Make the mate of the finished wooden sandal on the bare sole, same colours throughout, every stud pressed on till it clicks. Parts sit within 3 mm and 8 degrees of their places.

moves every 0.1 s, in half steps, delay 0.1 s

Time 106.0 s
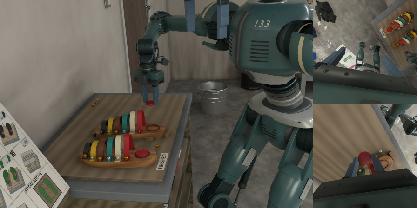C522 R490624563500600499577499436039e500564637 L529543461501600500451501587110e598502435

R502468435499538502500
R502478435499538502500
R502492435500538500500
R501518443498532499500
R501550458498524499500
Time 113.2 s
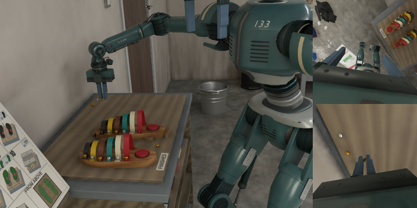C522 R438636608498600499598501482010e506564642 L529543461501600500451501587110e598502435

R566490412
R567494410
R566496412
R569498411
R568498413
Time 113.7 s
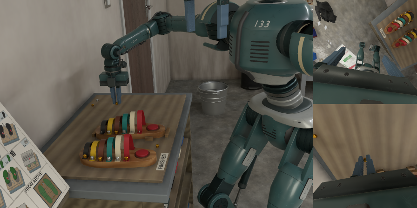C522 R457634585499600499598501482010e506564642 L529543461501600500451501587110e598502435

R566498412e476504478
R566500412e468502468
R567502410
R563506417
R556508427
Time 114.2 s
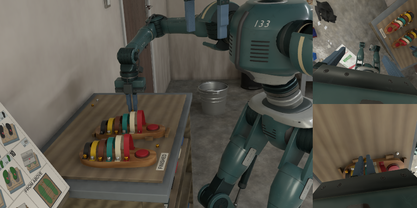C522 R473634564500600499598500482010e500566636 L529543461501600500451501587110e598502435

R544510443
R529512462
R516512479
hold
R501502498
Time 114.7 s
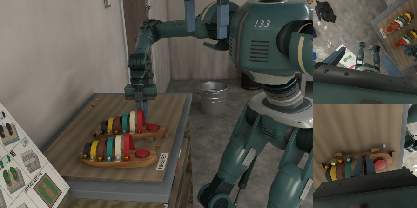C522 R482637553500600499598499482010e493569628 L529543461501600500451501587110e598502435

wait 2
R502504501
R502508501
R500510500
R500508500
R500508500
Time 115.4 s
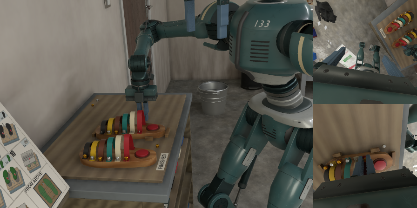C522 R482638553500600498598499482010e493570627 L529543461501600500451501587110e598502435

R500510500
R499516502
R499520502
R500518500
hold
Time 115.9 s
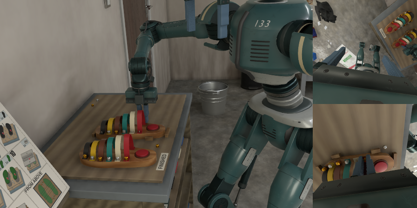C522 R482640553500600498598500482010e493570627 L529543461501600500451501587110e598502435

hold
R500510500
R500504500
R500502500
R500502500500500500510
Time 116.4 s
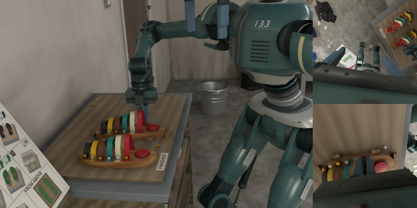C522 R482640553500600499598499482010e493570627 L529543461501600500451501587110e598502435

R500502500500500500504
hold
hold
R500496500
R503480499500502500500
R507464500500506500500
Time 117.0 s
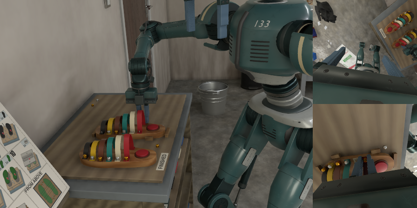C522 R482640553500600499598499482014e493570627 L529543461501600500451501587110e598502435

R519460500500516500500
R531468501500526500500
R537488502500534500500
R541508503500536500508
R544522502500538500500e502504501
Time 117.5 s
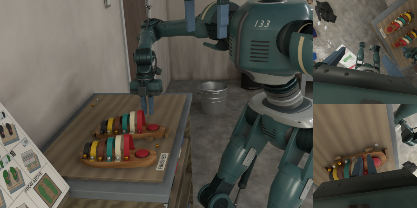C522 R489633553500600498592499462014e495569629 L529543461501600500451501587110e598502435

R542530501500536500500
R536532499500532500500
R531534501500526500500
R521532501500518500500
R511530502
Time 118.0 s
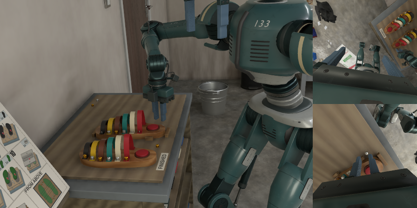C522 R498640554500600499579499438022e495571629 L529543461501600500451501587110e598502435

R504528500498504499500
R503524499
R502516501500500500500
hold
hold
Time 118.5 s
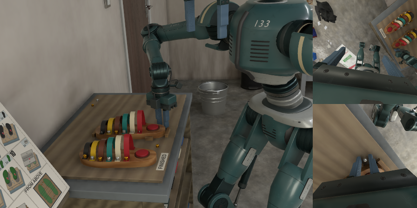C522 R500647554500600498576498435022e495574628 L529543461501600500451501587110e598502435

hold
R500500500500500500478
hold
hold
hold
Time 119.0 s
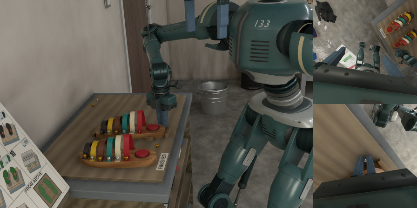C522 R500647554500600498576498435011e495574628 L529543461501600500451501587110e598502435

R498490499
R497474501500498500500
R487456501500492500500
R471440500500482500500
R457438501500474500500
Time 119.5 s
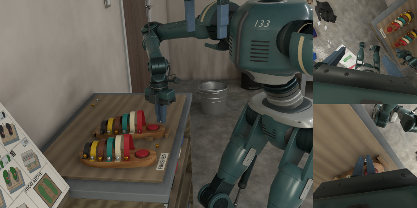C522 R498640554500600498579499438010e495572629 L529543461501600500451501587110e598502435

R448446503500470500500
R446458503500466500500
R446470503501466498500
R446484503501466498500
R448498503500468500500
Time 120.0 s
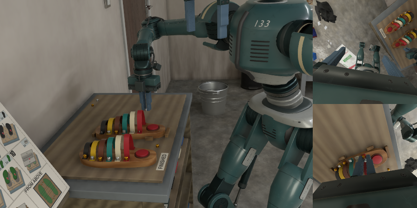C522 R483628555501600498594498467010e495567630 L529543461501600500451501587110e598502435

R458518502499472502500e496498495
R471538500499480502500e495504492
R481544500502488501500
R491536499
R497522501
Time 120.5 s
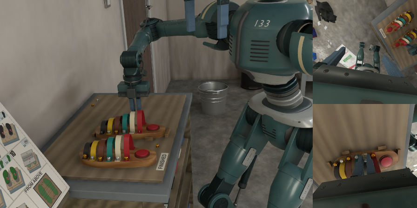C522 R476635555501600499598499482010e494568628 L529543461501600500451501587110e598502435

R500510500
hold
hold
hold
R502504501
R502508501
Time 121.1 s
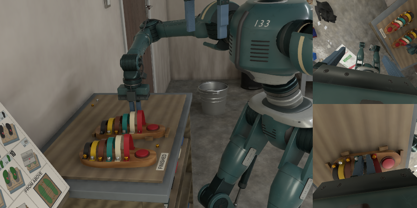C522 R475637555500600499598499482010e493569628 L529543461501600500451501587110e598502435

R500508500
R500506500
R500508500
R500510500
R498516499
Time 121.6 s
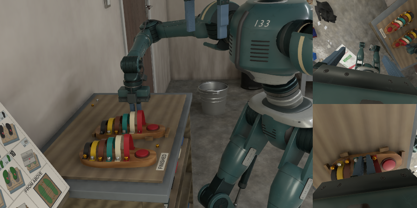C522 R475639555500600499598499482010e493570627 L529543461501600500451501587110e598502435

R500520500
R500518500
R500518500498500499500
hold
R500518500500500500500
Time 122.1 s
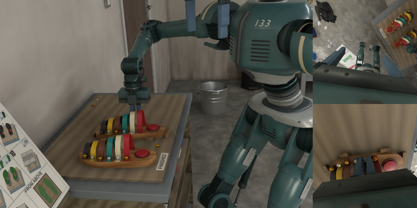C522 R475640555500600498598499482010e494570628 L529543461501600500451501587110e598502435

hold
hold
R500510500
R500506500
R500504500
R500502500500500500510
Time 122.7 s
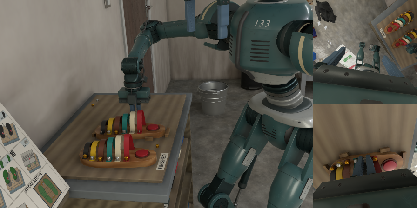C522 R475640555500600498598499482010e494570628 L529543461501600500451501587110e598502435

R500502500500500500504
R500500500
R501482498
R502460497
R504436493
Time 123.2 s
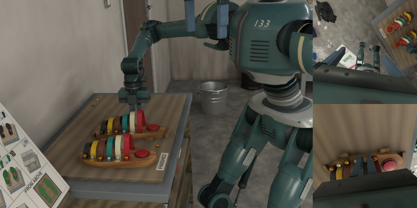C522 R475639555500600498598499482014e494570628 L529543461501600500451501587110e598502435

R507418485
R511416472
R519424455500500500508e477478466
R527450439e469484449
R533478426e464494430
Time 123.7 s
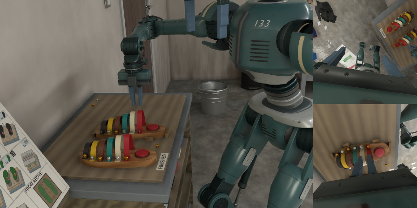C522 R478619549500600498598500482017e491564625 L529543461501600500451501587110e598502435

R537508417e464504420
R536528414e468516413
R536546418e475526420
R535556423
R531568434
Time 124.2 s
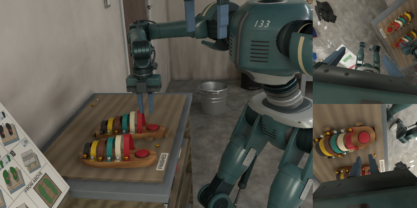C522 R489623526500600499598499482022e482568600 L529543461501600500451501587110e598502435

R525572442
R519568460
R511560476
R506548490
R501534498
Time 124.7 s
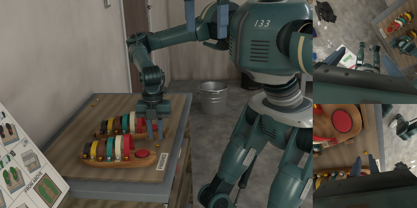C522 R494641514500600499598499482022e482577589 L529543461501600500451501587110e598502435

R500528500
R500522500
R500512500
R500504500
hold
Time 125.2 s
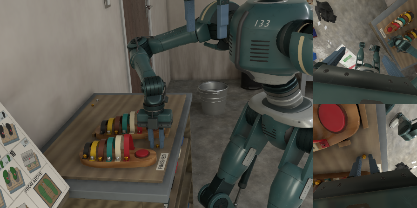C522 R494646514500600498598499482022e482579589 L529543461501600500451501587110e598502435

hold
R500500500500500500478
hold
hold
hold
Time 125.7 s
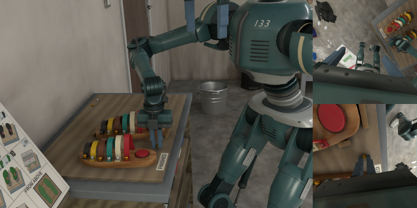C522 R494646514500600498598499482010e482579589 L529543461501600500451501587110e598502435

R499498502
R494488506
R487476513
R475466527
R463460543
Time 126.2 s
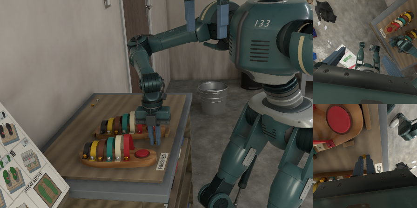C522 R492642517500600498598499482010e482577593 L529543461501600500451501587110e598502435

R455460552
R454466553
R459480550
R464492541
R475506527
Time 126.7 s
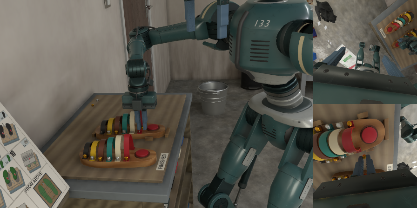C522 R481635529500600498598499482010e483572605 L529543461501600500451501587110e598502435

R487512513
R496512507
hold
hold
hold
R498504499
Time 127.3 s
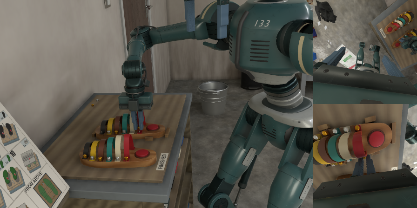C522 R479637532500600498598499482010e484572608 L529543461501600500451501587110e598502435

R499508497
R501510498
R502508501
R501508503
R500510500
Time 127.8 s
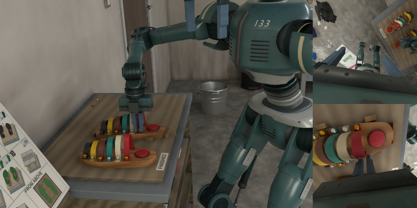C522 R478639532500600498598499482010e484573608 L529543461501600500451501587110e598502435

R500516500
R500520500
R500520500
hold
hold
R500512500
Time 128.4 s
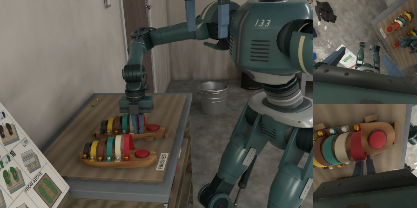C522 R478640532500600499598500482010e484574607 L529543461501600500451501587110e598502435

R500506500
R500504500e498494499
R500502500500500500510
R500502500500500500504
R498498499
R498480499
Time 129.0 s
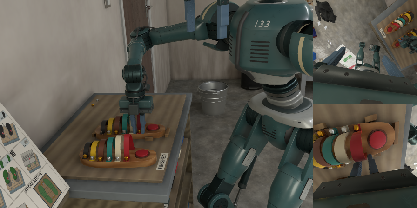C522 R478640532500600498598499482014e484573607 L529543461501600500451501587110e598502435

R498458499
R495430504
R492414512
R484414528
R474426548500502500508
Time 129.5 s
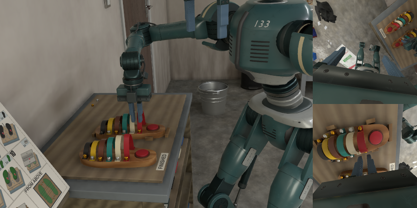C522 R477625534500600498598500482014e485566611 L529543461501600500451501587110e598502435

R463452569
R456474583501500498500
R452492593
R450504596
R451514595
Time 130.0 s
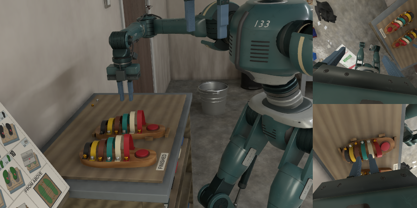C522 R466616554500600498598499482022e493563628 L529543461501600500451501587110e598502435

R449518594
R451522592
R451524592
R452526593
R453528591
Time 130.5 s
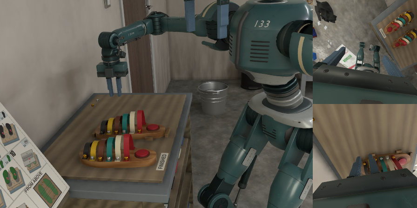C522 R452621579500600498598500482022e502563638 L529543461501600500451501587110e598502435

R453530591
R452530590
R453532588e505494508
R452534590e498496499
R453532588
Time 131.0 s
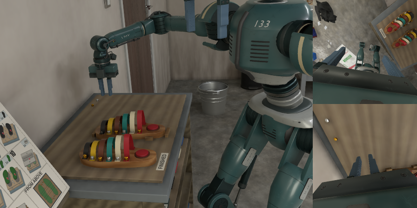C522 R441628600500600498598500482022e504563641 L529543461501600500451501587110e598502435

R454536590
R454536587
R455536581
R462532571
R469530556
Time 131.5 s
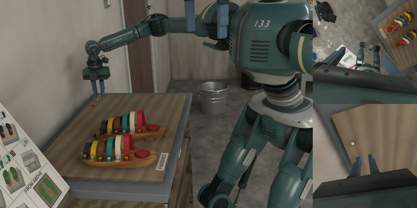C522 R427639626499600498598500482022e499567636 L529543461501600500451501587110e598502435

R480526535
R489524517
R495524504
R497522501
R498514499
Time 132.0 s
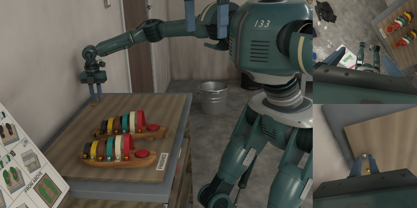C522 R423645632499600499598501482022e496570631 L529543461501600500451501587110e598502435

hold
hold
hold
R500500500500500500478
hold
hold
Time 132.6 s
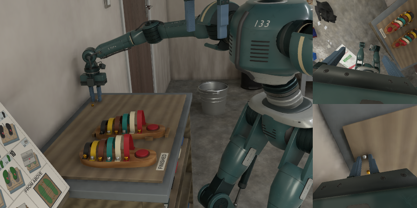C522 R423647632499600499598501482017e496571631 L529543461501600500451501587110e598502435

hold
hold
hold
R504494493
R509482482
R520468461
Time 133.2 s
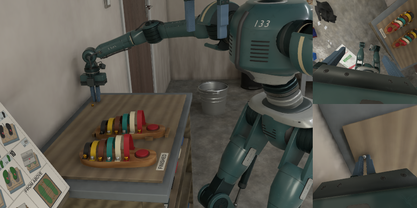C522 R423646631499600499598501482010e497570632 L529543461501600500451501587110e598502435

R531460434
R539458418
R542458408
R543460407
R543464407
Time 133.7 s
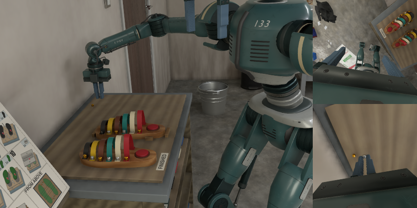C522 R433635612499600499598501482010e503565640 L529543461501600500451501587110e598502435

R543466407
R544466402
R546468403
R544468405e480494480
R544470402e476492475
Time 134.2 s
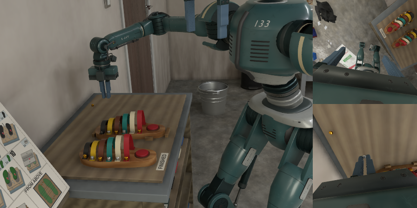C522 R444627589499600499598501482010e502564639 L529543461501600500451501587110e598502435

R543472404
R544476405
R546478403
R548480400
R546484399
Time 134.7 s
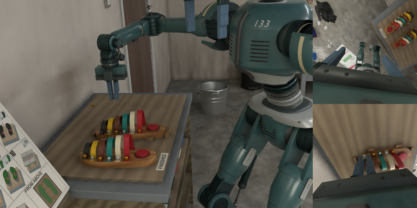C522 R457619561500600499598500482010e492563627 L529543461501600500451501587110e598502435

R545494400
R544508402e464500430
R541528414
R531550434
R519566460
